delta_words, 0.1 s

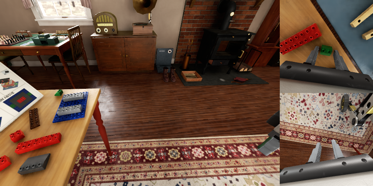R 389 343 173, 0 100 0, -89 0 -46, 33. L -769 386 -205, 0 100 0, -69 0 73, 46. Base. Camera 407, 0 62 79, 100 0 0

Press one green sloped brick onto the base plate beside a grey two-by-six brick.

L right 0 tipaway 0 close 46 B500500500
